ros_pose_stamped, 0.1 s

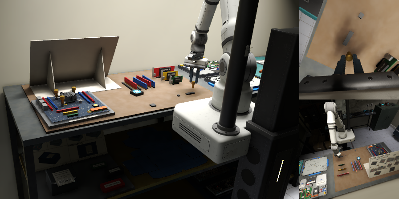R 457 -136 922, 0 -1 -100, 81 59 0, 18. Base. Camera -696 832 1430, 78 -48 -39, -50 -86 6
pose: {position: {x: 0.4567, y: -0.1355, z: 0.9218}, orientation: {x: 0.452, y: 0.892, z: -0.002, w: 0.003}}
gripper: {position: 0.0185}
base: {forward: 0.0000, left: 0.0000, turn_left: 0.000}

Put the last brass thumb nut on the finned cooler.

pose: {position: {x: 0.4581, y: -0.1039, z: 0.9313}, orientation: {x: 0.422, y: 0.907, z: 0.001, w: 0.001}}
gripper: {position: 0.0135}
